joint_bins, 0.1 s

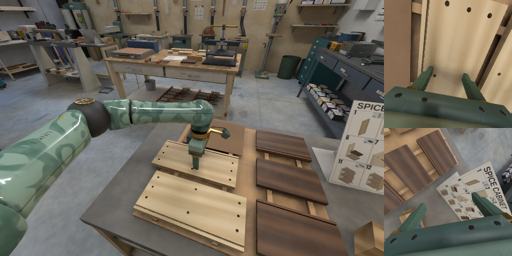R joints 111 62 -80 99 116 -106 1, 562 -358 1141, 46 -1 -89, 83 -36 43, 110. L joints 93 26 -95 86 116 -99 -1, 530 116 909, 0 -1 -100, -100 3 0, 70. Torso joints 307. Base. Head 18 38. Camera 160 26 1355, 75 24 -61, 31 -95 0

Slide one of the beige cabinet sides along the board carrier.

128 128 128 128 128 128 128 255 128 129 128 128 128 128 127 162 128 128 128 128 128 128
